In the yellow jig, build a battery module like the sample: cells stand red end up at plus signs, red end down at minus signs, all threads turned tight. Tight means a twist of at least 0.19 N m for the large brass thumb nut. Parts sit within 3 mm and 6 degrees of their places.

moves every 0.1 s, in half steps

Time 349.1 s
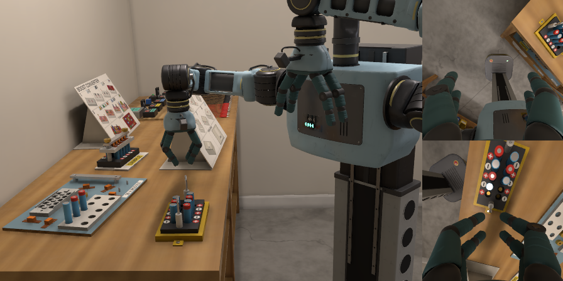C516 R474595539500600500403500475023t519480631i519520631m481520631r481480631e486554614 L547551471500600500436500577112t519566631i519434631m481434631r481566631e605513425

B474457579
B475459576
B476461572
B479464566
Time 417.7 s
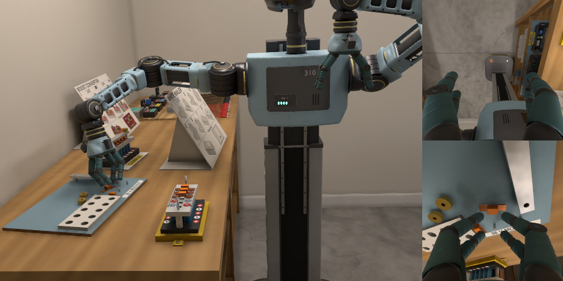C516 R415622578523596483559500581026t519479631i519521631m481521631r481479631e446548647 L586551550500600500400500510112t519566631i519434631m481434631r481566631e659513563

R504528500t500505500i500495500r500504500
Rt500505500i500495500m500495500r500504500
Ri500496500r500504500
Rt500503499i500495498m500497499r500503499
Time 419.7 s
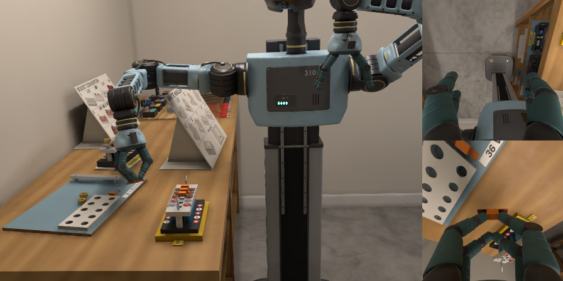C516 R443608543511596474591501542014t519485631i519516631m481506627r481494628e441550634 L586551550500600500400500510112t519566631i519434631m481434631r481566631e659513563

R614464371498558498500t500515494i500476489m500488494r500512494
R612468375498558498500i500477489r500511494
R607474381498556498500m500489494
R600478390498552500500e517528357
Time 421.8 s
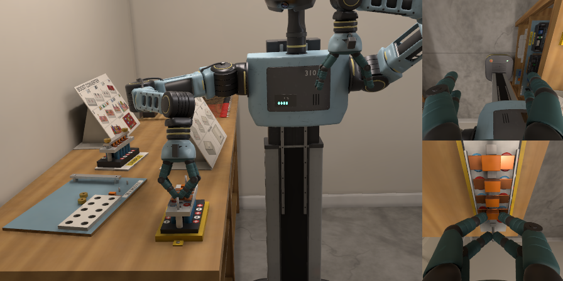C516 R474608509497596471600501491015t519485631i519516631m481507628r481492628e443560594 L586551550500600500400500510112t519566631i519434631m481434631r481566631e659513563

hold
hold
R502500502
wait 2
Rt500504499i500494498
R502498502t500501500i500501500
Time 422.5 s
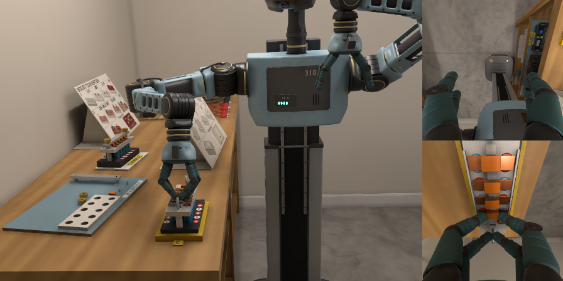C516 R474609509497596471600501491016t519484631i519517631m481507628r481492628e443560594 L586551550500600500400500510112t519566631i519434631m481434631r481566631e659513563

Rt500498500i500502500m500502500r500498500
R502494502t500496500i500504500m500505500r500495500
R502476502t500494500i500505500m500509502r500492502
R498458504m500510503r500490503
R484456516m500509503r500491503
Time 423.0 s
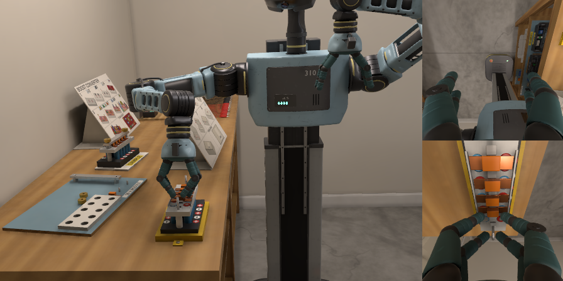C516 R474606509497596471600501491026t519479631i519521631m481514629r481485629e443560594 L586551550500600500400500510112t519566631i519434631m481434631r481566631e659513563

R466466533500502500500i500501500m500507502
R444480554r500496501
R426490571500504500500
R411500585500506500500m500502500r500498500
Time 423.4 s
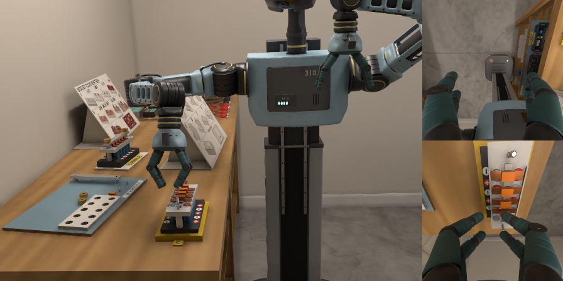C516 R466602515496596471599501490028t519478631i519522631m481521631r481479631e440557603 L586551550500600500400500510112t519566631i519434631m481434631r481566631e659513563

R402510594500506500500
R397518598500506500500
R395524599500506500500
R395528599502506500500
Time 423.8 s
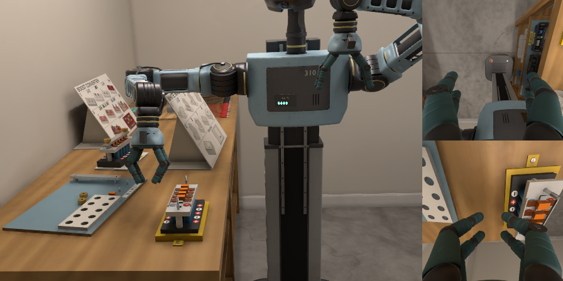C516 R450604530496595470599500486028t519478631i519522631m481522631r481478631e439552622 L586551550500600500400500510112t519566631i519434631m481434631r481566631e659513563

R395534599502506500500e517474604
R395538599500506500500
R395544599500506500500
R401550596500506500500
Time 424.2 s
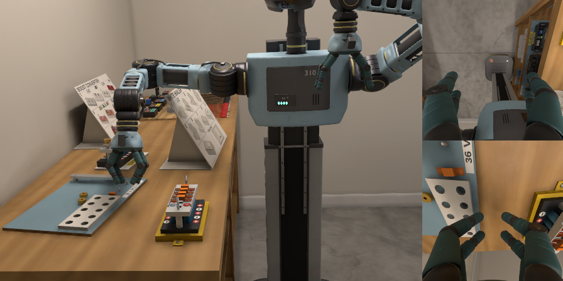C516 R433610546495595471599500483028t519478631i519522631m481522631r481478631e442548638 L586551550500600500400500510112t519566631i519434631m481434631r481566631e659513563

R408554589502506502500
R424552574
R439546560502504502500
R462530540
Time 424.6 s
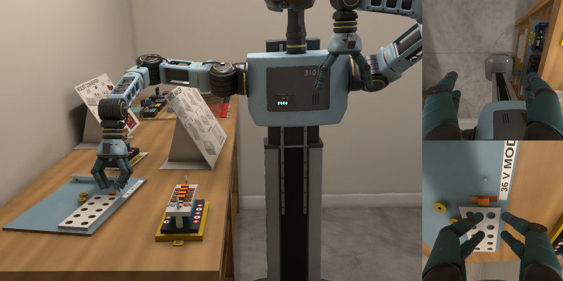C516 R420619558494596471598500481028t519478631i519522631m481522631r481478631e445546645 L586551550500600500400500510112t519566631i519434631m481434631r481566631e659513563

R482516522
hold
R500500504
hold
hold
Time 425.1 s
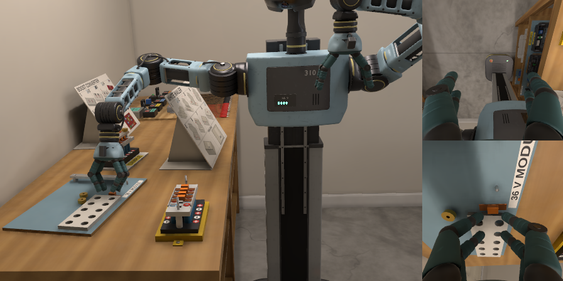C516 R417621561494596472598500480028t519478631i519522631m481522631r481478631e445545645 L586551550500600500400500510112t519566631i519434631m481434631r481566631e659513563

R502514502500502500500t500505500i500495500m500495500r500504500e498506498
R504528504e496512496
R504528504t500505500i500495500r500504500e498506498
R504516502498502500500t500505500i500495500m500495500r500504500e498506498
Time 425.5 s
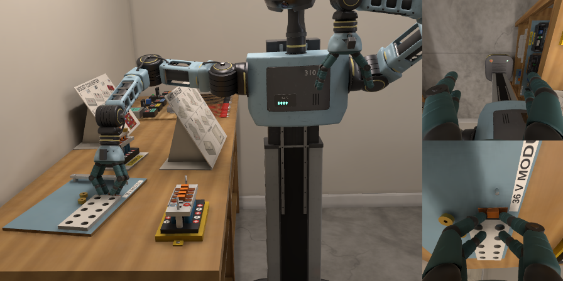C516 R417624561494596472598500479019t519482631i519518631m481518631r481481631e445547645 L586551550500600500400500510112t519566631i519434631m481434631r481566631e659513563

Ri500495500m500496500r500504500e500502500
Rt500501500i500498500m500499500r500501500
Rt500507497i500490496m500492497r500508497
Rt500513494i500481491m500484492r500516492
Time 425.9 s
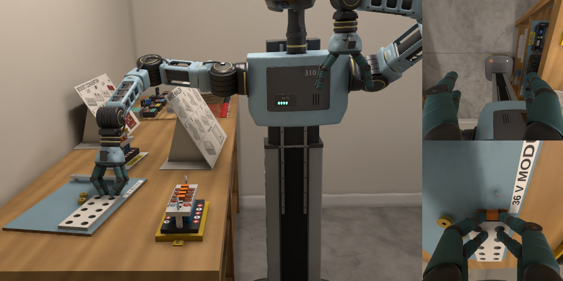C516 R417625561494596471598500479016t519484631i519516631m481514630r481485630e445547645 L586551550500600500400500510112t519566631i519434631m481434631r481566631e659513563

R502492502t500516493i500476489m500479490r500521490
R504480498i500477489m500485492r500515492
R520470484t500514494i500479491m500491496r500509496
R538462466500498500500t500509497i500487495m500498500r500502500
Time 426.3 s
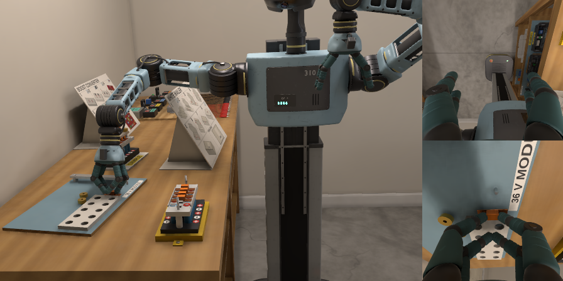C516 R418623560494596471598500479014t519485630i519515631m481505627r481494627e445547645 L586551550500600500400500510112t519566631i519434631m481434631r481566631e659513563

R560454442500496500500t500507498i500489496m500500501r500500501
R576450424500494500500
R592446409500494500500
R601446400500494500500m500499499
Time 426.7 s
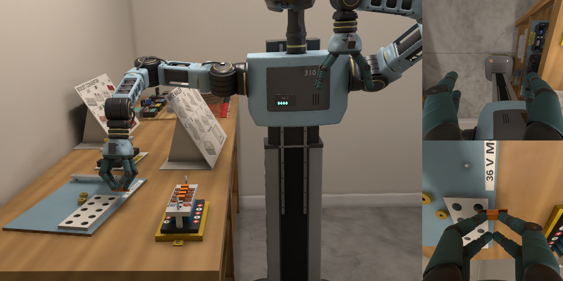C516 R428616550494596471598500481015t519484631i519516631m481507628r481492628e443547639 L586551550500600500400500510112t519566631i519434631m481434631r481566631e659513563

R607446397500494500500
R608448393500494500500i500489496
R608450393498494500500r500501500
R610450393498494500500
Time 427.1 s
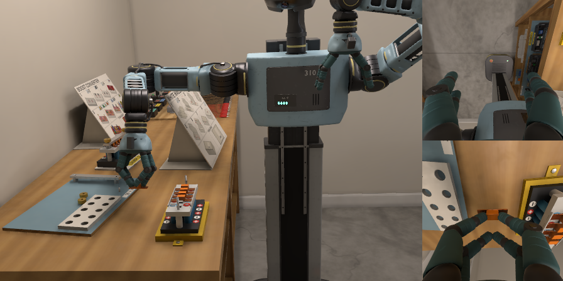C516 R445608532495596472599500484015t519484631i519516631m481507628r481493628e439552624 L586551550500600500400500510112t519566631i519434631m481434631r481566631e659513563

R610454393498492500500
R610456393e512528365
R605462399498494500500e522518370
R596468406498494500500i500488496r500502499
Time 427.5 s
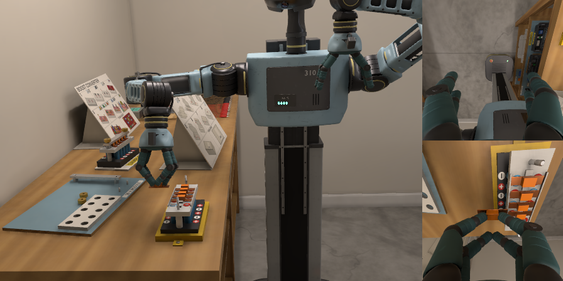C516 R462601515496596472599500488015t519484631i519516631m481507628r481492628e440557603 L586551550500600500400500510112t519566631i519434631m481434631r481566631e659513563

R581476422i500489496m500499500r500501499
R565486438498496500500t500509497i500487495m500497499r500503498
R542512464t500510496i500485494m500495498r500505497
R522536482t500507498i500489496m500499500r500501500
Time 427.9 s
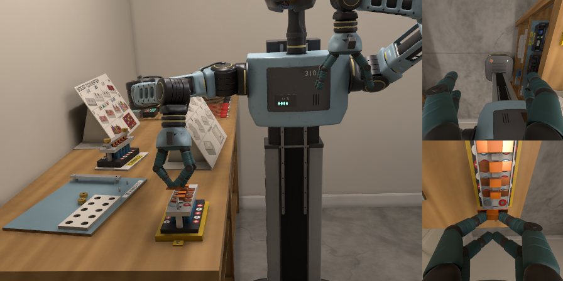C516 R473599504497596471599500490015t519485631i519516631m481506628r481493628e445558590 L586551550500600500400500510112t519566631i519434631m481434631r481566631e659513563

R509546495
R502542500
R502528502
hold
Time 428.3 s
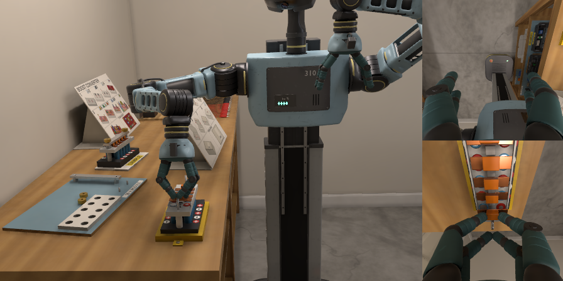C516 R474606503497596471600500490015t519484631i519516631m481507628r481492628e445560589 L586551550500600500400500510112t519566631i519434631m481434631r481566631e659513563

Ri500490497m500501500r500499500
Rt500506498i500491497
hold
hold
R500502502
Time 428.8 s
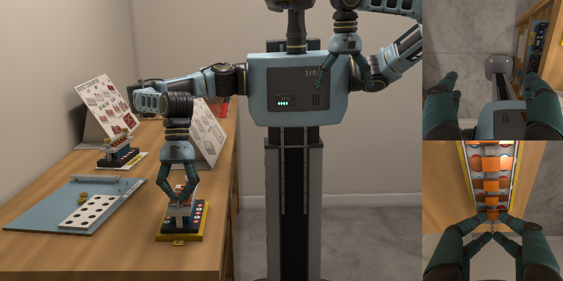C516 R474607503497596471600500490015t519485631i519516631m481508628r481492628e445560589 L586551550500600500400500510112t519566631i519434631m481434631r481566631e659513563

R500506502
R500510502
R500510502
R502508502
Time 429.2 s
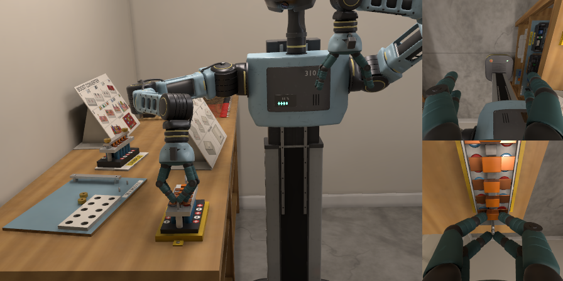C516 R473608503497596471600500490015t519485631i519516631m481508628r481492628e445560589 L586551550500600500400500510112t519566631i519434631m481434631r481566631e659513563

R502504502
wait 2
Rt500503499i500495498
R502498502t500501500i500501500
Rt500498500i500502500m500502500r500498500
R502494502t500496500i500504500m500505500r500495500
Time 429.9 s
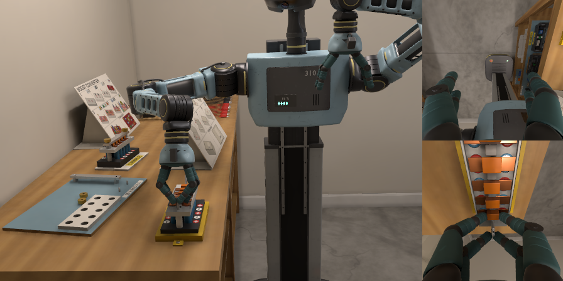C516 R473608503497596471600500490018t519484631i519518631m481508628r481491628e445561589 L586551550500600500400500510112t519566631i519434631m481434631r481566631e659513563

R502486502t500491500i500508500m500512501r500489501
R502474502m500513502r500488502
R502456502i500504500m500511502r500490502
R500444504t500499500r500493502
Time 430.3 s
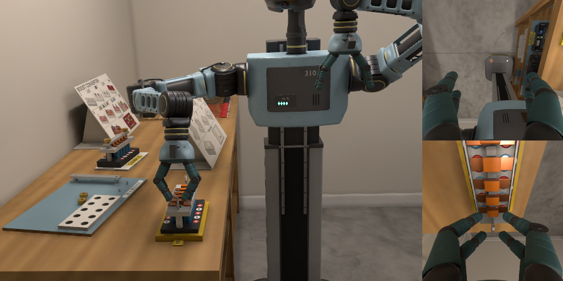C516 R473605503497596471600500490033t519475631i519525631m481520630r481480630e445560589 L586551550500600500400500510112t519566631i519434631m481434631r481566631e659513563

R486452519504492500500m500504501
R470468539508484501500
R449482565510472499500
R433488585512464499500r500499500
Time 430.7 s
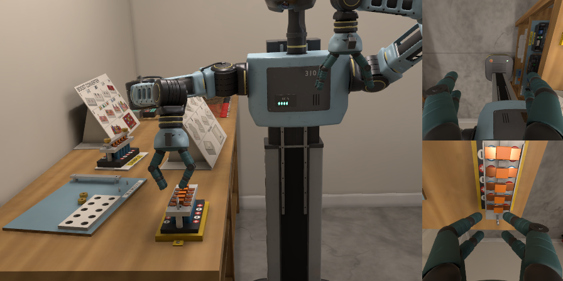C516 R470599508499596473600500497033t519475631i519525631m481524631r481476631e443558593 L586551550500600500400500510112t519566631i519434631m481434631r481566631e659513563

R419494602512456501500
R410500613512450501500
R407506619514448503500
R405512623514448503500
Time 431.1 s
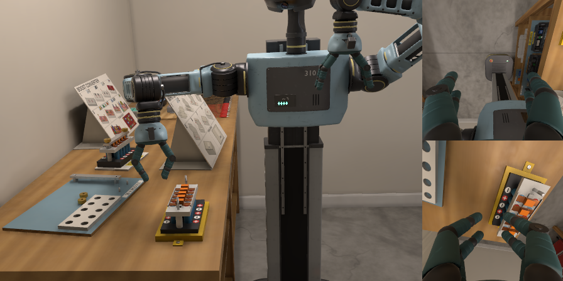C516 R456599524505598480597500523033t519475631i519525631m481524631r481476631e439555610 L586551550500600500400500510112t519566631i519434631m481434631r481566631e659513563

R405516623514446505500
R404520625512446505500
R404522625512446505500
R404524627511448507500
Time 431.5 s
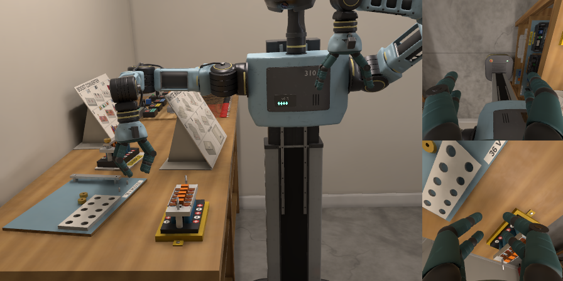C516 R440602544507599488587500550033t519475631i519525631m481524631r481476631e439551627 L586551550500600500400500510112t519566631i519434631m481434631r481566631e659513563

R404526627511448507500e519482583
R404526627511448509500
R406528627509446509500
R406532629509446511500
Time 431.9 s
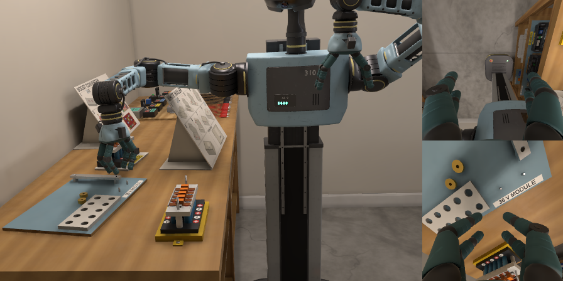C516 R425607564505600495569500573033t519475631i519525631m481524631r481476631e443548640 L586551550500600500400500510112t519566631i519434631m481434631r481566631e659513563

R406536629509446511500
R406540629507448511500e527488553
R409544623505450509500e522498543
R413544616503454506500e518506536
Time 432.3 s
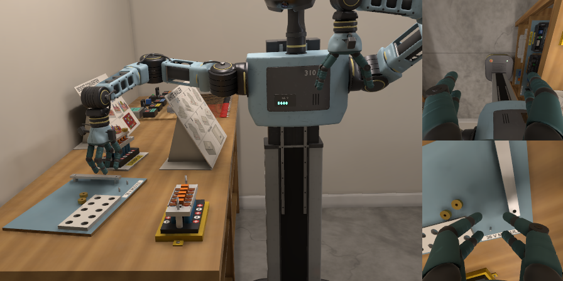C516 R409613584501600499545500589033t519475631i519525631m481524631r481476631e447545649 L586551550500600500400500510112t519566631i519434631m481434631r481566631e659513563

R427540597502460504500e512508523
R444534576502468502500e508504515
R465522549500480502500
R483512526
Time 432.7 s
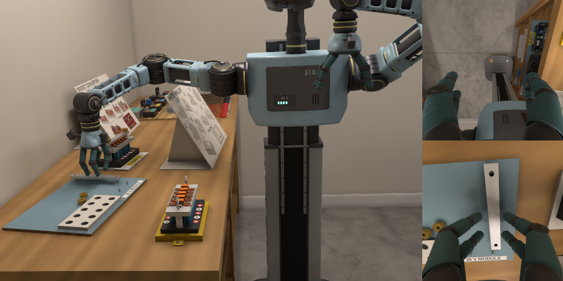C516 R399619597501600500528500596033t519475631i519525631m481524631r481476631e449546653 L586551550500600500400500510112t519566631i519434631m481434631r481566631e659513563

R495502510500496502500
hold
R502498502
hold
R500510500
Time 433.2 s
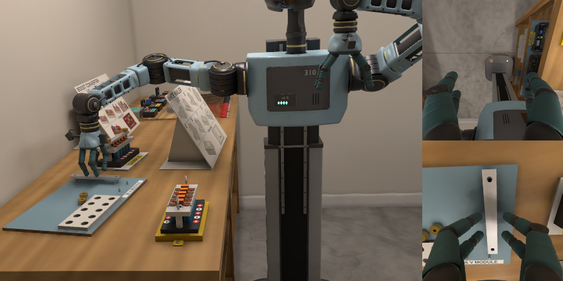C516 R398620598500600500526500597033t519475631i519525631m481524631r481476631e449546653 L586551550500600500400500510112t519566631i519434631m481434631r481566631e659513563

R498528500500498500500
R496534498500496500500
R498526500
hold
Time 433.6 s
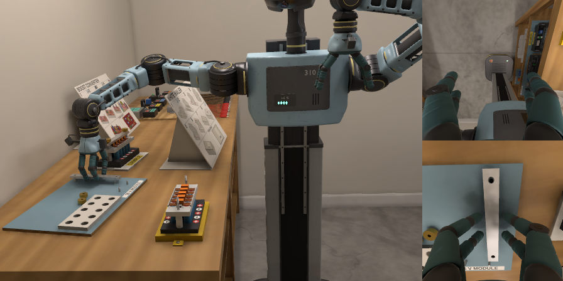C516 R397624598500600500524500597033t519475631i519525631m481524631r481476631e448547651 L586551550500600500400500510112t519566631i519434631m481434631r481566631e659513563

hold
hold
hold
R502496500t500506500i500493500m500495500r500506500
R502496498t500503500i500497499m500498500r500502500
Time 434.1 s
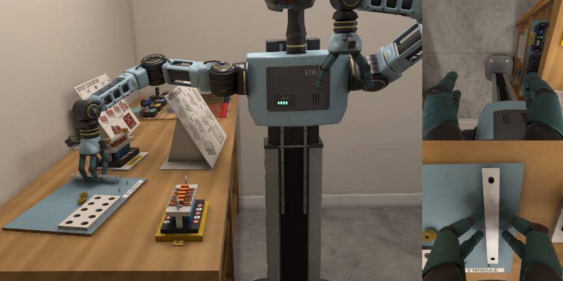C516 R397625598500600500524500597030t519477631i519524631m481523631r481477631e448547651 L586551550500600500400500510112t519566631i519434631m481434631r481566631e659513563

Rt500507498i500489497m500490498r500511497
Rt500505500i500494500m500496500r500505500
Ri500496500m500496500
R502496502t500501500r500501500
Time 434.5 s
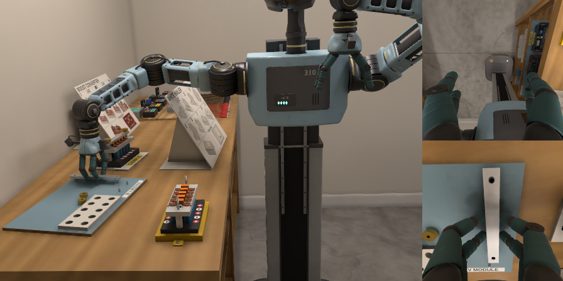C516 R397625598500600500524500597019t519482631i519518631m481518631r481482631e448547651 L586551550500600500400500510112t519566631i519434631m481434631r481566631e659513563

R502488502t500506497i500489495m500488496r500511496
R504480498500502500500t500512494i500480491m500480491r500520491
R520468482500510500500t500514494i500477490m500478490r500522490
R540460464500520500500i500479490
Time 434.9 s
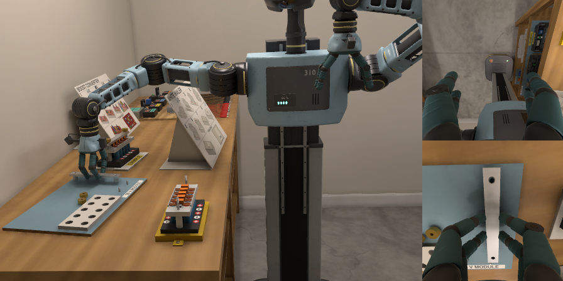C516 R398622597500600500525500597016t519484630i519516630m481516630r481484630e448547651 L585551550500600500400500510112t519566631i519434631m481434631r481566631e659513563

R565450438500532500500
R585444419500542500500e495494489
R601440402500550500500e488502479
R610442393500554500500
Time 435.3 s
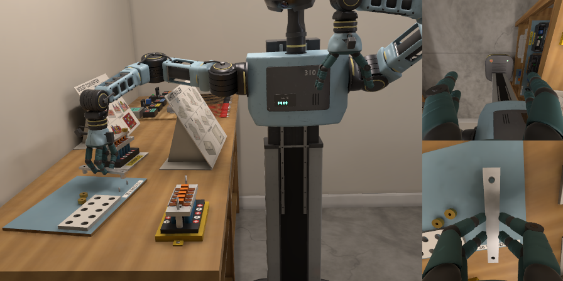C516 R409614586499600500544500590016t519484630i519516630m481516630r481484630e448545650 L586551550500600500400500510112t519566631i519434631m481434631r481566631e659513563

R615446387500558500500
R617450386498560498500
R619454386498560498500
R619458386498560498500
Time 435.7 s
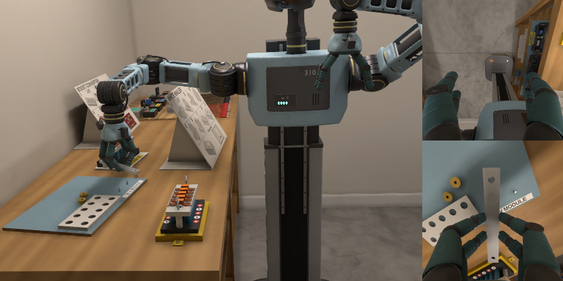C516 R427606567499600500571500571016t519484630i519516630m481516630r481484630e444546642 L586551550500600500400500510112t519566631i519434631m481434631r481566631e659513563

R618462388500558498500
R616462388500558500500
R615464387498560500500
R615466387498560500500
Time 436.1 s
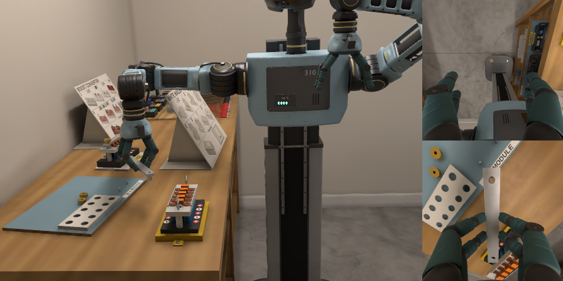C516 R445601549499600501589500545016t519484630i519516630m481516630r481484630e439551625 L586551550500600500400500510112t519566631i519434631m481434631r481566631e659513563

R614472389498560498500
R614478391498560498500e513532361
R609484399498556500500e524524368
R600490406498552500500e531516381
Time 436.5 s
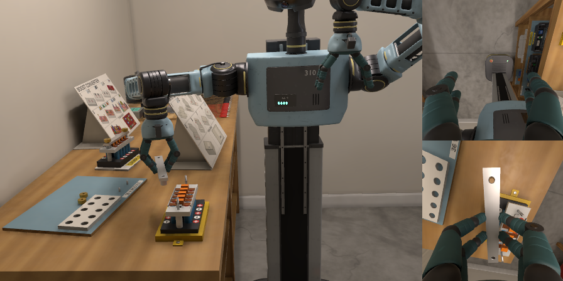C516 R463597531500600501599500514016t519484630i519516630m481516630r481484630e440556603 L586551550500600500400500510112t519566631i519434631m481434631r481566631e659513563

R585496422498544500500
R567502439498536500500
R542512462
R524518482498512500500
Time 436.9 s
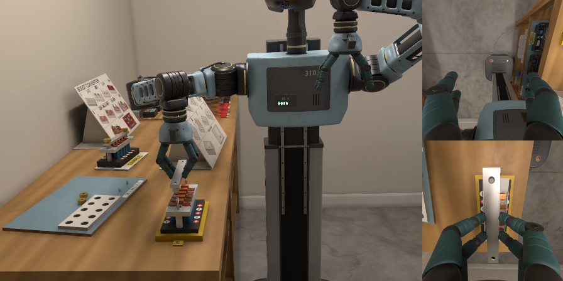C516 R474597520500600501600500492016t519484630i519516630m481516630r481484630e445558589 L586551550500600500400500510112t519566631i519434631m481434631r481566631e659513563

R508516497
hold
hold
R502500502
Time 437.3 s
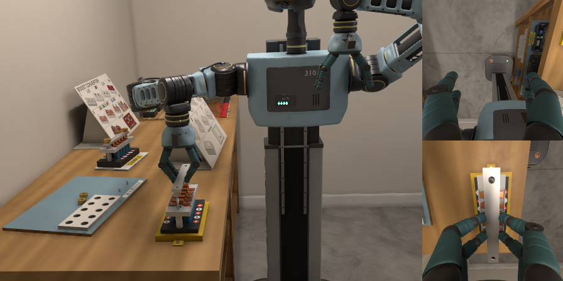C516 R475600519500600500600500490016t519484630i519516630m481516630r481484630e445559588 L586551550500600500400500510112t519566631i519434631m481434631r481566631e659513563

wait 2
R500500500
R500502500500498500500
hold
R502504502
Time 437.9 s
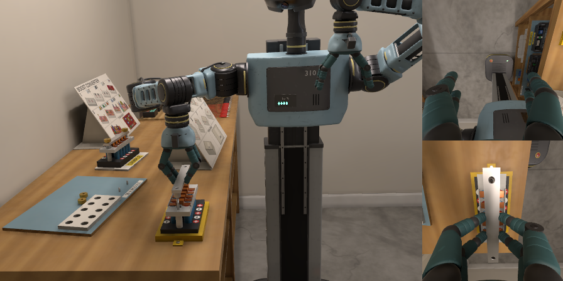C516 R475600519500600500600500491016t519484630i519516630m481516630r481484630e445559588 L586551550500600500400500510112t519566631i519434631m481434631r481566631e659513563

R502510502
R502518502
R502530502
R502540502t500512496m500479490r500521490
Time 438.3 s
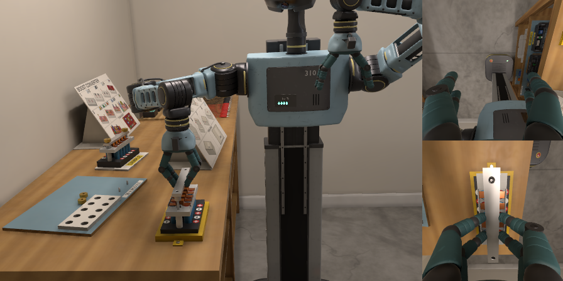C516 R475603519500600500600500491016t519484630i519516630m481516630r481484630e445560588 L586551550500600500400500510112t519566631i519434631m481434631r481566631e659513563

R502538502
R500530502
R500524500
hold
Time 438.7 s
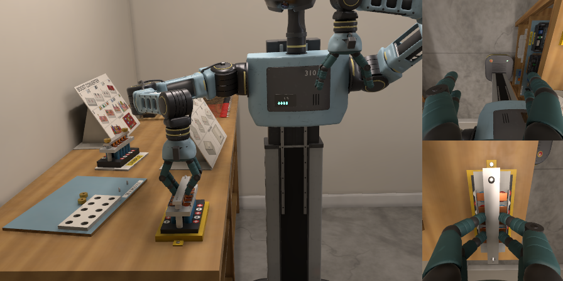C516 R475608519500600500600500491016t519483630i519516630m481516630r481484630e445561589 L586551550500600500400500510112t519566631i519434631m481434631r481566631e659513563

hold
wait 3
R502498502t500506498i500489496m500489496r500511496
Rt500499500i500499500m500501500r500500501
Rt500498500i500502500m500502500r500498500
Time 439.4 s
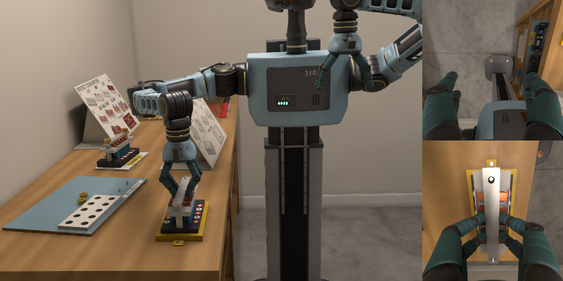C516 R475609519500600500600500491017t519482630i519516630m481517630r481483630e445561589 L586551550500600500400500510112t519566631i519434631m481434631r481566631e659513563

R502494502t500496500i500504500m500504500r500496500
R502476502t500493500i500508500m500508500r500492500
R500456504500498500500t500492500i500509500m500508500r500492500
R485450512500482500500t500495501i500507501m500506501
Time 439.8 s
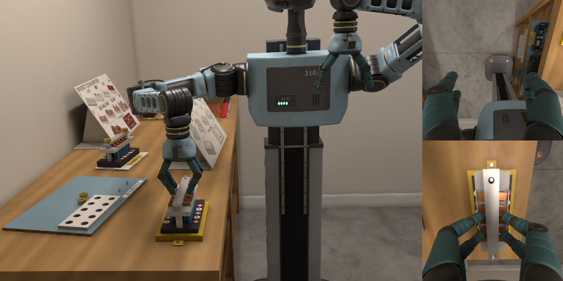C516 R475606519500600500600500492031t519475630i519523630m481524630r481476631e445561589 L586551550500600500400500510112t519566631i519434631m481434631r481566631e659513563

R465454524500464500500
R441464540500440500500
R422470552500420500500
R405478564500404502500
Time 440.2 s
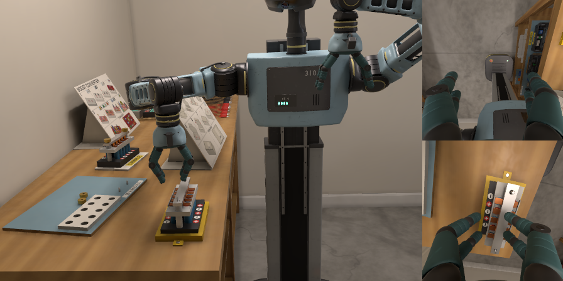C516 R467600524500600500598500518037t519473631i519527631m481527631r481473631e442558595 L586551550500600500400500510112t519566631i519434631m481434631r481566631e659513563

R396490573500394502500
R389502581500390502500r500500501
R384512584502388500500
R382520586502386500500
